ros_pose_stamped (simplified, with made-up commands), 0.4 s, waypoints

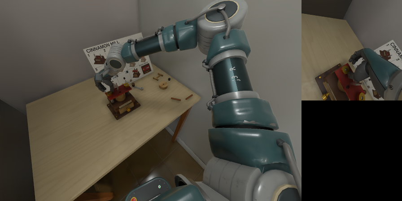R 589 11 146, 0 0 -100, 70 72 0, 30, tips 9 26 124, 23 72 125, 6 72 126, -10 40 66, -21 39 59. Base. Camera 126 -34 553, 58 -25 -77, -40 -92 0
pose: {position: {x: 0.5886, y: 0.0110, z: 0.1455}, orientation: {x: 0.376, y: 0.926, z: -0.001, w: 0.001}}
gripper: {position: 0.0302}
thumb: {thumb_x: 0.0092, thumb_y: 0.0264, thumb_z: 0.1235}
index: {index_x: 0.0234, index_y: 0.0717, index_z: 0.1254}
middle: {middle_x: 0.0064, middle_y: 0.0715, middle_z: 0.1257}
ring: {ring_x: -0.0097, ring_y: 0.0399, ring_z: 0.0659}
little: {little_x: -0.0213, little_y: 0.0392, little_z: 0.0595}
base: {forward: 0.0000, left: 0.0000, turn_left: 0.000}

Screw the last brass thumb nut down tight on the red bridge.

pose: {position: {x: 0.5635, y: 0.0161, z: 0.1458}, orientation: {x: 0.376, y: 0.927, z: -0.001, w: -0.001}}
gripper: {position: 0.0369}
thumb: {thumb_x: 0.0167, thumb_y: 0.0191, thumb_z: 0.1246}
index: {index_x: 0.0233, index_y: 0.0716, index_z: 0.1254}
middle: {middle_x: 0.0065, middle_y: 0.0715, middle_z: 0.1258}
ring: {ring_x: -0.0097, ring_y: 0.0398, ring_z: 0.0659}
little: {little_x: -0.0207, little_y: 0.0389, little_z: 0.0597}
base: {forward: -0.0003, left: -0.0001, turn_left: 0.001}
